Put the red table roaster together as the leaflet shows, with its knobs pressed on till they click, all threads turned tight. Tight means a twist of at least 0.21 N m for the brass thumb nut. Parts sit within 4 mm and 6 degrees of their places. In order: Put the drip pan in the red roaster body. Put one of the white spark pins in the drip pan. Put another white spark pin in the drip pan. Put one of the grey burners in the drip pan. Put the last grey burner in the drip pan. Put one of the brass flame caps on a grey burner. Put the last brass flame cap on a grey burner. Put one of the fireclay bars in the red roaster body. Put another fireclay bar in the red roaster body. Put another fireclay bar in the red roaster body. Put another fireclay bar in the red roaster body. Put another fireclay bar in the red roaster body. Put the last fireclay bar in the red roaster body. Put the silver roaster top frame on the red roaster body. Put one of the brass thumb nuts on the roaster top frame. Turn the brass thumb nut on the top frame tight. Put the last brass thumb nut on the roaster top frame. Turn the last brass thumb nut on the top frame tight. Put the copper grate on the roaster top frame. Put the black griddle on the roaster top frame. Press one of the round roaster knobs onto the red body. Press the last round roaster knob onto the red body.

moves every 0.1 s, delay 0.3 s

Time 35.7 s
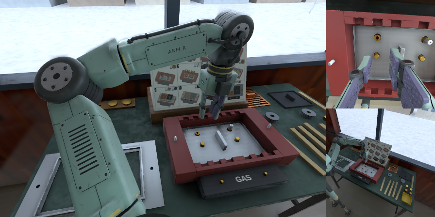C540 R535578339500600500598500521030e450539315

R440501508499494501500e464513471
R437501510499494500500e466513469
R438502512500494500500e471508467
R437502514500494501500e476498463
R439503516500494501500e482498469
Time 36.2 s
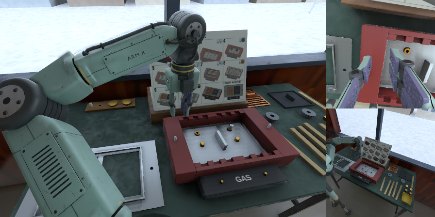C540 R509579343500600500595500530030e432544302

R440504519500493501500e485505477
R442507522500493501500e490504483
R441508526500494501500e495495485
R444508528500494501500e498496493
R443509531501493501500e499504502
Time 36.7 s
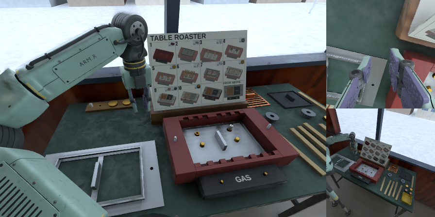C540 R476580351501600500591499541030e420548286

R446511533501494501500e501508509
R447511534501494501500e504509515
R447511535501494501500e508506521
R448511535501494501500e511506524
R447511536501494501500e515507529
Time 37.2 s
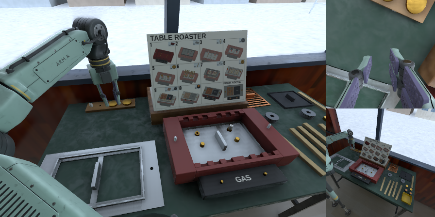C540 R445585366501600499586500551030e418549284

R451511534501494501500e519508533
R460509528501495502500e521505530
R471507520501497502500
R485503511
hold
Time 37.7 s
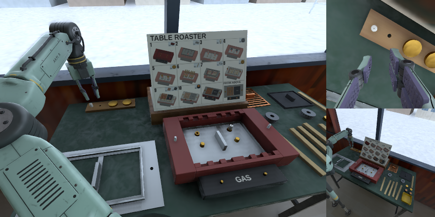C540 R417591384502600499579499561030e425553298

hold
hold
hold
R501500501500499500500
R501505501
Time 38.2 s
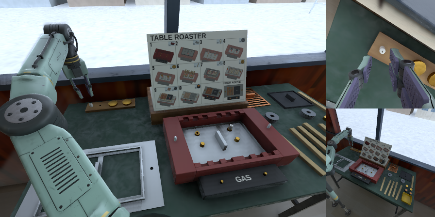C540 R409592390501600500578500563030e431554305

R502515502
R501526502
R501531501
R501530500
R501524500e494508494
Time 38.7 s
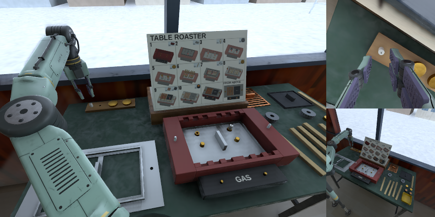C540 R410595390500600500577500564030e430555305

R500515500e496505495
R500506500
hold
hold
R500499500500500500470
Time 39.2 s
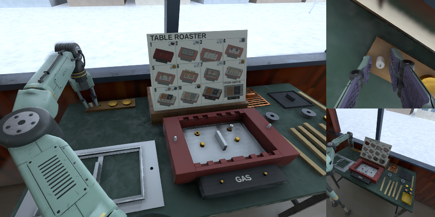C540 R410609390500600500577500564030e426562303

hold
hold
hold
hold
hold
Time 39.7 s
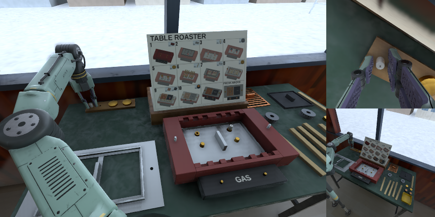C540 R410609390500600500577500564021e426562303

hold
hold
hold
hold
hold
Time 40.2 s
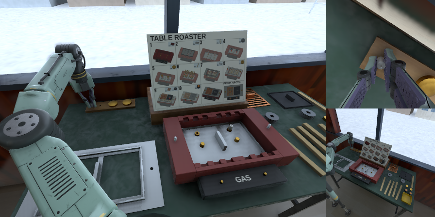C540 R410609390500600500577500564011e426562303

hold
R500490500
R502481499
R511479493501502500500
R522484485500503500500
R536485476500505500500e484489473
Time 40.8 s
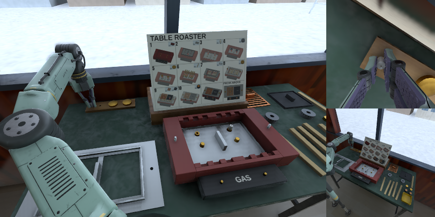C540 R410608390500600499577500564011e426562303

R549484470500506500500e484487470
R554484465499507499500e486490471
R554485465499507498500e490491477
R553485465499507499500e493491481
R555485465499507499500e496491486
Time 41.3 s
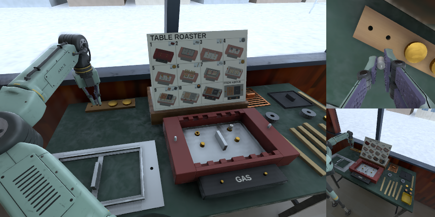C540 R424598381499600501581500558011e420556292

R556486467499507499500e499490491
R557487468498508499500e502490496
R557487471498508499500e505490503
R559488474499507499500e508489508
R563490477499507499500e512487514
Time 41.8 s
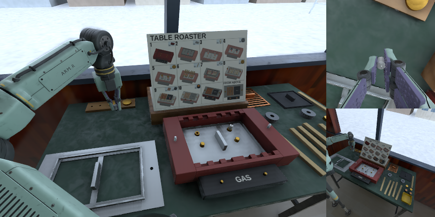C540 R453590363499600501588500547011e417550282

R563492480499507499500e516488521
R565493485499508499500e520487526
R564495489499508499500e525487530
R565496492500507499500e530487533
R566498494500507499500
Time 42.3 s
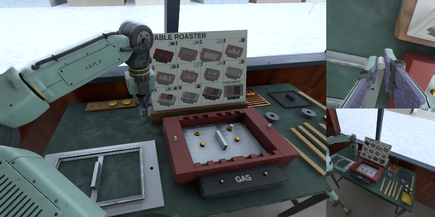C540 R485584349499600500594501535011e422544287

R564504495500507499500e536506543
R559511496500507499500
R545521497500505499500
R531529498500503499500
R515532499e505512510
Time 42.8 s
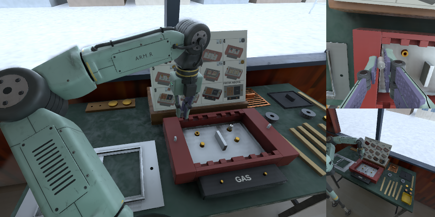C540 R519583345499600500598501522011e439540307

R504529500e498511504
R500518500e496507501
hold
hold
hold
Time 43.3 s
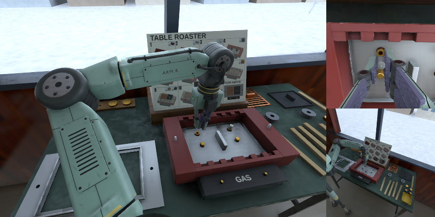C540 R533597343500600500599500517011e448545316

R499501500
R499503500
R500504500500501500500
R500505500
R500505500
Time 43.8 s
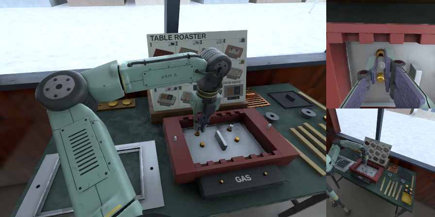C540 R533600343500600500599500517011e447546316

R500505500
R500505500
R500505500
R500505501
R500505500
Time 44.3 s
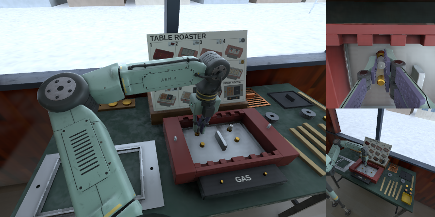C540 R533602343500600500599500516011e447548317

R500505500
R500504500
R500503500
hold
hold
